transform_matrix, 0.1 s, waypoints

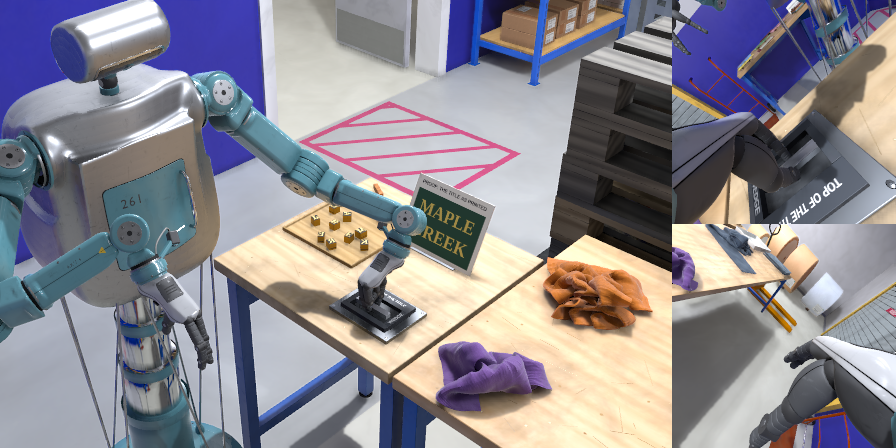R 449 -165 279, 0 0 -100, 100 0 0, 96, tips 15 -12 123, 21 106 124, 4 106 125. L 398 384 28, -1 1 -100, 0 100 1, 6, tips 15 -31 124, 16 -59 126, 6 -45 63. Base. Camera 1453 -781 1274, -60 59 -54, 71 71 -1
right matrix: 0.000 1.000 0.000 0.449 1.000 0.000 0.000 -0.165 0.000 0.000 -1.000 0.279; gripper: 0.096; thumb: 0.015 -0.012 0.123; index: 0.021 0.106 0.124; middle: 0.004 0.106 0.125
left matrix: -1.000 0.005 -0.007 0.398 0.005 1.000 0.009 0.384 0.007 0.009 -1.000 0.028; gripper: 0.006; thumb: 0.015 -0.031 0.124; index: 0.016 -0.059 0.126; middle: 0.006 -0.045 0.063
base: 0.000 0.000 0.000

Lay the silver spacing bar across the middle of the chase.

left matrix: -1.000 -0.004 -0.002 0.398 -0.004 1.000 -0.001 0.384 0.002 -0.001 -1.000 0.028; gripper: 0.009; thumb: 0.016 -0.029 0.124; index: 0.016 -0.062 0.126
